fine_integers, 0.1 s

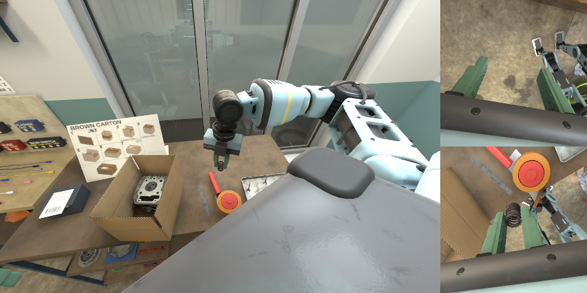R 368 -244 281, 1 8 -100, -75 -66 -6, 21. L 377 295 281, -1 -2 -100, -49 -87 2, 70. Base. Head -35 42. Camera 92 -48 662, 61 -43 -66, -57 -82 0
36784,-24421,28106,-27973,12533,416,2114,37666,29532,28106,30253,-7844,-31,6958,0,0,0,-6098,7264

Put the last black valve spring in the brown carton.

39310,-18336,28203,-28207,11894,131,1901,37657,29543,28118,30244,-7843,-21,6958,-6,-5,4,-6095,7265
